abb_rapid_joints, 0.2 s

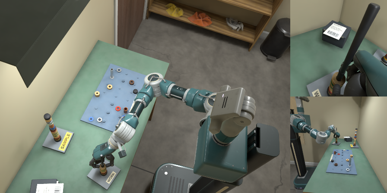R joints 63 26 -75 111 45 -64 71, 487 130 105, -14 38 -91, 94 34 0, 14, tips 17 26 107, 18 66 107, 6 45 63, -10 43 56, -22 41 51. Torso joints 645. Camera 335 460 1332, 3 -52 -85, -97 -22 10
MoveAbsJ [63.2,26.2,-75.1,110.8,44.9,-63.8,71.0], vmax, fine, tool0;
g_MoveTo 14.4;
Set_thumb [16.8,26.2,106.7];
Set_index [17.7,66.4,107.4];
Set_middle [6.2,44.7,62.8];
Set_ring [-10.1,43.2,55.7];
Set_little [-22.0,41.4,50.9];
Set_torso [645.2];

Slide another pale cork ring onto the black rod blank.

g_MoveTo 15.7;
Set_thumb [16.8,24.7,106.7];
Set_index [17.7,67.3,107.5];
Set_ring [-10.3,43.5,55.5];
Set_little [-21.6,41.4,50.9];
